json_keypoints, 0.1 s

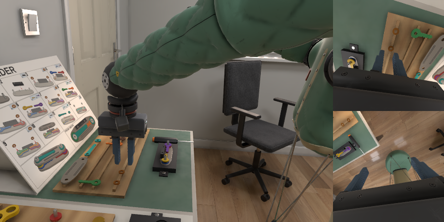R 537 85 1114, 0 0 -100, 0 -100 0, 110. L 635 514 870, 0 0 -100, 96 27 0, 23. Base. Camera 359 993 1190, 31 -89 -32, -94 -34 4
{"right": {"points": [537.1, 85.3, 1234.3, 536.9, 149.9, 1114.1, 536.8, 19.9, 1114.5]}, "left": {"points": [635.6, 514.6, 990.3, 655.8, 519.7, 870.2, 614.6, 508.3, 870.4]}, "base": [0.0, 0.0, 0.000]}

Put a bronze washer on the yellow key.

{"right": {"points": [537.3, 84.1, 1234.2, 537.1, 148.7, 1114.0, 537.1, 18.7, 1114.5]}, "left": {"points": [636.7, 514.8, 987.1, 657.0, 520.6, 867.1, 615.8, 509.2, 867.2]}, "base": [-0.1, 0.1, 0.000]}
